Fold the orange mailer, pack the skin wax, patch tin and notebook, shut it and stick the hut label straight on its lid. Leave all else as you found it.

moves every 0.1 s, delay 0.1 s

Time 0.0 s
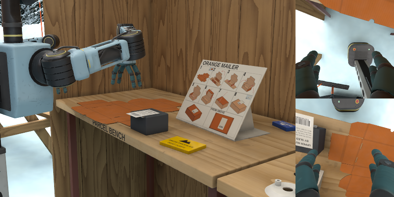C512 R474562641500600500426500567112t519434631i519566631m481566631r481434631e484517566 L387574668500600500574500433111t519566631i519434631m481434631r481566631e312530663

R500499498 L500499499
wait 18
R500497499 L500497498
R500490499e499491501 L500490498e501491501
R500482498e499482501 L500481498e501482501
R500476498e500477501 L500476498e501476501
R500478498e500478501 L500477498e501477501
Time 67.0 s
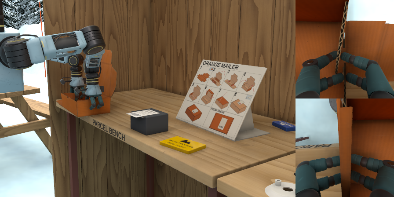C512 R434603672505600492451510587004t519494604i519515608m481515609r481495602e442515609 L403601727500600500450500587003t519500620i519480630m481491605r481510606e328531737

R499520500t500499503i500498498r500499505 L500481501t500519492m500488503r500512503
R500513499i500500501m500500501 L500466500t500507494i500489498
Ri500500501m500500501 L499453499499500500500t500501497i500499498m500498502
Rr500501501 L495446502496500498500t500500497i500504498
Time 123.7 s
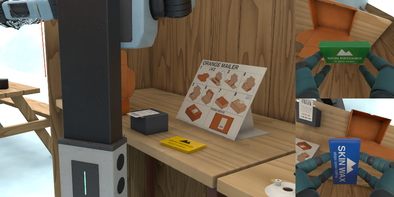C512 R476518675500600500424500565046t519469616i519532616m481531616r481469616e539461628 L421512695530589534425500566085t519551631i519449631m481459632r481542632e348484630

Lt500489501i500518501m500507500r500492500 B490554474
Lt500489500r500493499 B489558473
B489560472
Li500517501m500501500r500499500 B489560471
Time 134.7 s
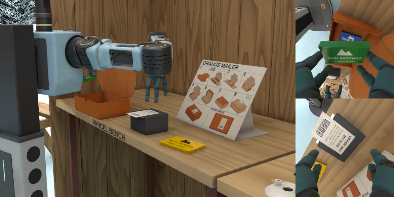C512 R509571607499600502535498594110t519436631i519563631m481564631r481437631e503527530 L423563697535589472562500579085t519550631i519449631m481464632r481536632e327516705

R536514415498524500500e443517456 L543522466500518499500
R531515415498523500500e444498461 L540525467
R528514417498521499500 L537527468
R523511428498518499500 L532526471
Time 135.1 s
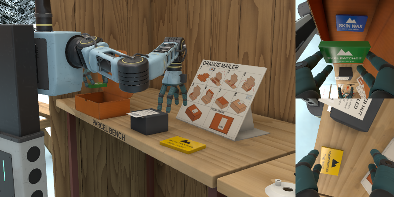C512 R523575580499600502559499581110t519436631i519563631m481564631r481437631e485535515 L438570686527589464580501561085t519550631i519449631m481464632r481536632e346516710

R517508442498515499500 L527522475500500500500
R510505464 L517515483
R505503481
L501502498
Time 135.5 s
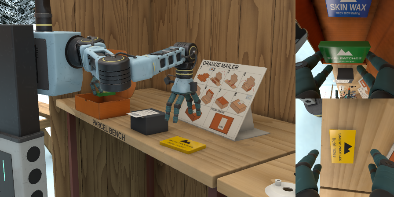C512 R530578560499600501572500569110t519436631i519563631m481564631r481437631e474534509 L448578677526589463580501559085t519550631i519449631m481464632r481536632e359519710

hold
hold
hold
hold
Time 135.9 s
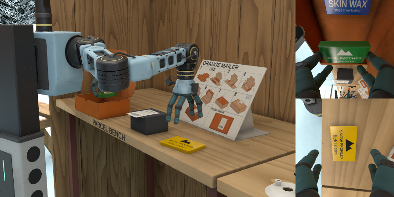C512 R530579558499600500573500568110t519436631i519563631m481564631r481437631e473533509 L449579676527589463580501560085t519550631i519449631m481464632r481536632e359519710

R498499500
R497499501 L499500501
hold
hold
hold
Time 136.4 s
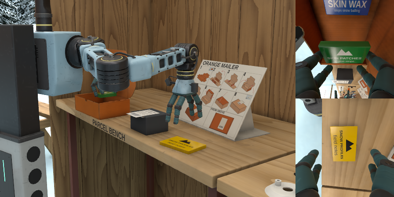C512 R530579559500600500573500568110t519436631i519563631m481564631r481437631e473533508 L449579677527589463580501560085t519550631i519449631m481464632r481536632e359519710

hold
R498515500 L498514500e502503500
R497532500 L499529500e505508500
R496548500 L499543500
R496553500e498503500 L499548500
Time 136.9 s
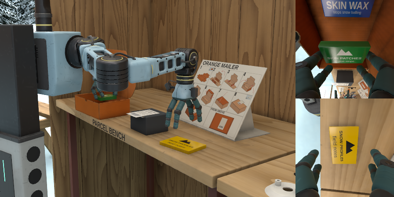C512 R530585559499600500573500568110t519436631i519563631m481564631r481437631e473533508 L449584677527589463580501560085t519550631i519449631m481464632r481536632e360520710

R497551500e500506501 L499544499501501499500
R497544500 L498537499
R498528500 L498523499
R498514500
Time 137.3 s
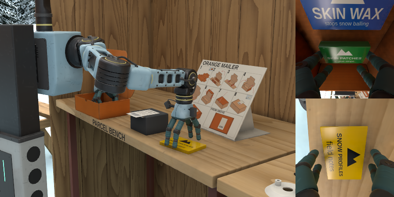C512 R529601559499600500573501568110t519436631i519563631m481564631r481437631e473535509 L449598676527589463581500559085t519550631i519449631m481464632r481536632e362526710

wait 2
L499500500
hold
Rt500505500i500496500m500495500r500505500 Lt500495500i500508501
R499499500 Lt500501500i500501500
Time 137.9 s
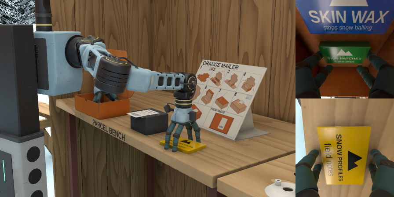C512 R529603559500600500573500568111t519437631i519564631m481564631r481437631e473535509 L449600676527589464581500559085t519550631i519449631m481464632r481536632e362527710

Rt500505500i500495500m500495500r500505500 Lt500502500i500498500m500498500r500502500
Rt500505500i500495500m500494500r500505500 Lt500504500i500496500m500495500r500505500
Rt500505500i500495500m500494500r500505500 Lt500510500i500490500m500483501r500517501
Rt500505500i500495500m500494500r500505500 Lt500508500m500481500r500519500
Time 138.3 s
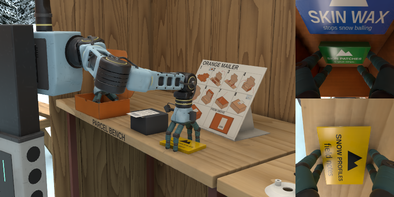C512 R529603559500600500573500568099t519443631i519559631m481558631r481442631e473535509 L449600677527589464581500559092t519554631i519446631m481461632r481539632e362527710

Rt500501500i500495500m500494500r500505500 L499499500t500504500i500496500m500484499r500516499
Rt500499500i500495500m500494500r500505500 Lm500490498r500510498
Ri500498500m500499500r500501500 Li500502500m500494499
Rt500507501i500492502m500491502r500509502
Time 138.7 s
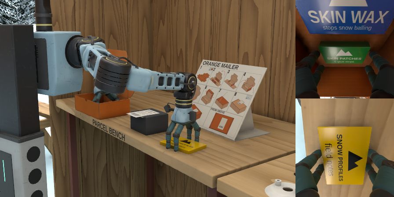C512 R529603559499600500573500568094t519445631i519555631m481554630r481445631e473535509 L449600677527589464581500559104t519560631i519439631m481443632r481557631e362527710

Rt500513501i500484502m500483502r500518502 Lr500502500
Rt500517501i500477501m500476501r500525501
Ri500477501m500475501
R499499500t500514501i500477501
hold
Rm500477501
hold
hold
L499499500
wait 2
R499488499 L499485499
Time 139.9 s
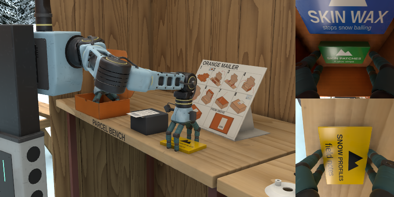C512 R529603559500600500573500568089t519448631i519553631m481553631r481448631e473535509 L449600677527589464581500559103t519560631i519441631m481441631r481560631e362527710

R499476500 L498470499
R499463505500497500500i500477501m500476501 L498453500
R499454513500492500500e507498502 L497444501e493475500
R500447524500485500500e517498506 L491439507e486474500
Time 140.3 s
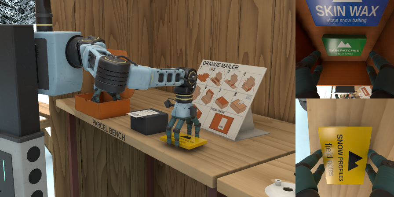C512 R529597559500600500573500569089t519448631i519553631m481553631r481448631e472534508 L449592677527589464580500559103t519560631i519441631m481441631r481560631e361524710

R500443535500478500500e528497511 L483441515e477476500
R494447548500468500500e537493516 L468450528e462484500
R486455559500460500500e542491521 L456461539499499501500e452489497
R477469566500452500500e544489525 L446471547499495503500
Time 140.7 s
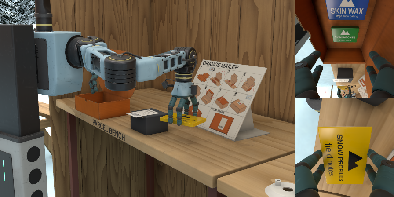C512 R530580569500600500556500583089t519448631i519553631m481553631r481448631e480533511 L445573681527589464580499559103t519560631i519441631m481441631r481560631e354516710

R470481569500447500500e545489530 L442477551500489506500
R466490570501444500500 L441481551501482510500
R463494569501443500500 L442484550502475514500
R458496567501443500500 L442486549502470516500
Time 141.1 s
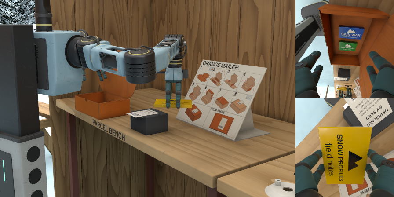C512 R521572591500600500502500600089t519448631i519553631m481553631r481448631e494529521 L427564696527590467574503567103t519560631i519441631m481441631r481560631e336514708

R453497563501443500500 L444488548502469517500
R445498558501443500500 L451489543501471516500
R438500553501443501500 L459492535501476514500
R431501548500442501500 L474495522501485509500
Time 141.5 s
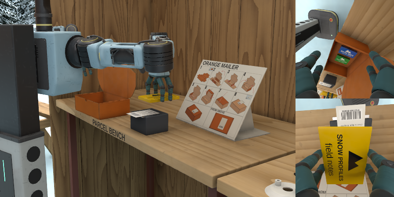C512 R507571612501600500441501581089t519448631i519553631m481553631r481448631e508523536 L409560712520595476546512588103t519560631i519441631m481441631r481560631e325514704

R427501545500442501500e525481570 L486498511501492505500
R425502544501443501500e518478579
R425502544501444501500e510479587
R429503549501448501500
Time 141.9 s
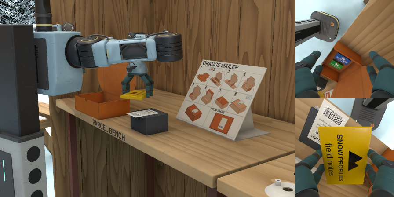C512 R484571628501600499404501529089t519448631i519553631m481553631r481448631e516517559 L402559718516596479533515593103t519560631i519441631m481441631r481560631e322514702

R435503555501453501500
R443504563501460501500
R452504569501467501500e472497586
R458505573501472501500e466500578 Le501496500
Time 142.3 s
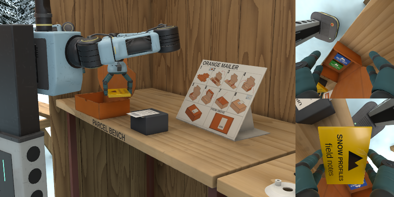C512 R463572645501600499404501474089t519448631i519553631m481553631r481448631e515513590 L402559718515597479533515593103t519560631i519441631m481441631r481560631e323514702

R462505574501476501500e461503570
R466506572502481501500e458507562
R470508568502486501500e457509553
R476508559502492501500e460508542
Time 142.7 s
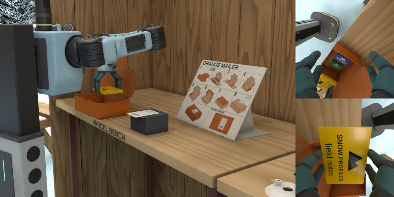C512 R449574669500600498415499447089t519448631i519553631m481553631r481448631e502513615 L402559718515597479533515593103t519560631i519441631m481441631r481560631e322514702

R482508548502496500500
R489505531
hold
hold
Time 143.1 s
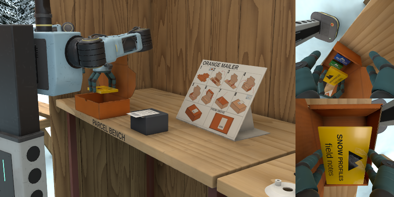C512 R442576686500600499420499440089t519448631i519553631m481553631r481448631e490516627 L402559718515597479533515593103t519560631i519441631m481441631r481560631e322514702

hold
R501500499 L500499498
hold
hold
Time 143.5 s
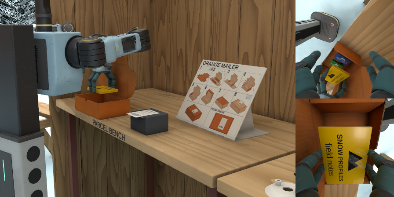C512 R442576688500600500420500440089t519448631i519553631m481553631r481448631e489516628 L402559718515597479533515593103t519560631i519441631m481441631r481560631e322514702

L500499498
R501500498 L501499497
hold
hold
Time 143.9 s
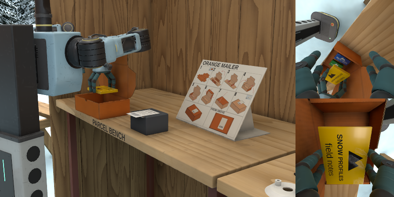C512 R442577688500600500420500441089t519448631i519553631m481553631r481448631e489516628 L402559718516597479533515593103t519560631i519441631m481441631r481560631e322514702

R501499498
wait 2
R500513497
R500529497
R500543497
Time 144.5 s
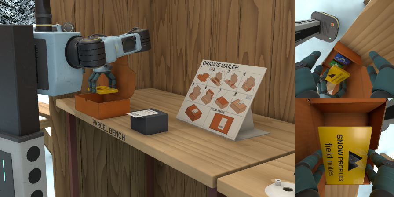C512 R442577688500600500420500441089t519448631i519553631m481553631r481448631e489516627 L402559718516597479533515593103t519560631i519441631m481441631r481560631e322514702

R501547498
R500543498
R500536498e498516501
R500522498e498509501
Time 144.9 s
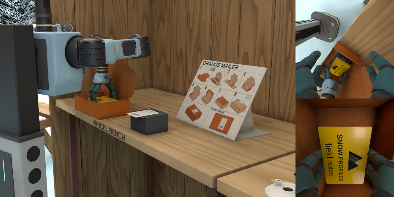C512 R442592687500600500420500441089t519448631i519553631m481553631r481448631e489524628 L402559718516597479533515593103t519560631i519441631m481441631r481560631e322514702

Re498503501
hold
hold
hold
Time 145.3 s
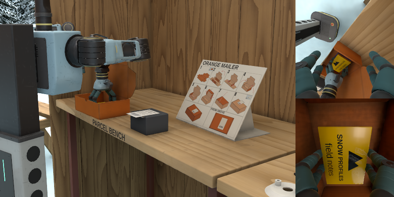C512 R442598687500600500420500441089t519448631i519553631m481553631r481448631e488526629 L402559718516597479533515593103t519560631i519441631m481441631r481560631e322513702

hold
R500500498t500507501i500488501m500488501r500511501
Rt500499500i500499500m500499500r500499500
Rt500498500i500502500m500502500r500498500
R500499499t500496500i500504500m500504500r500496500
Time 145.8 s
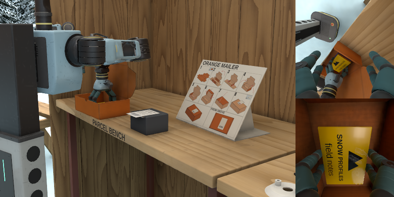C512 R442598687500600500420500441092t519446631i519554631m481554631r481446631e488526628 L402559718516597479533515593103t519560631i519441631m481441631r481560631e322513702

Rt500493500i500508500m500507500r500493500
Rt500493500m500506500
Rt500496500i500503500r500496500
Rm500501500r500499500
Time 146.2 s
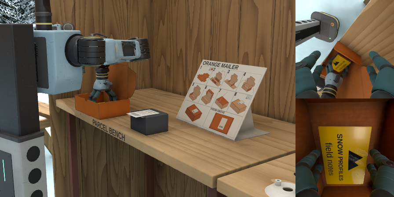C512 R442598687500600500420500441107t519439631i519562631m481561631r481439631e488526629 L402559718516597479533515593103t519560631i519441631m481441631r481560631e322513702

hold
R500499498
R500497498
R500495498
R500494499
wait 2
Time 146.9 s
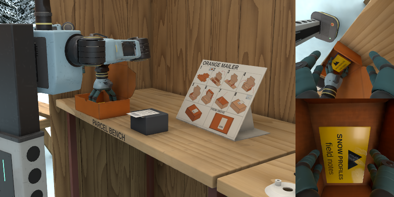C512 R442597687500600500420500441107t519438631i519561631m481561631r481439631e489525628 L402559718516597479533515593103t519560631i519441631m481441631r481560631e322513702

hold
hold
R501485498t500512500i500488500m500487500r500512500 Lt500488500i500513500m500511500r500488500
R501470498
R501450498t500511500i500489500m500488500r500512500 Lt500489500i500512500m500511500r500489500
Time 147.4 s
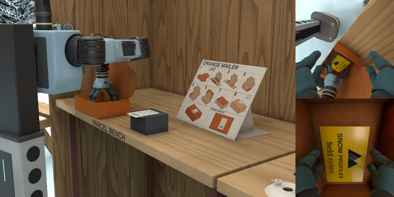C512 R442596687500600500420500441102t519441631i519559631m481559631r481441631e489525628 L402559718516597479533515593098t519557631i519443631m481442631r481558631e322513702

R501438496500500501500t500511496i500489497m500488495r500511496e505472495 Lt500490493i500512490m500511495r500489494
R508434485503502503500t500512489i500489491m500487488r500512490e518470483 Lt500488487i500514486m500511490r500489488
R517439470505504505500t500516484i500486486m500483483r500515485e533473467 Lt500483483i500517483m500515485r500483483
R528451452509506508500t500514485i500484484m500486485r500516484e549482445 Lt500487486i500512487m500515484r500486485
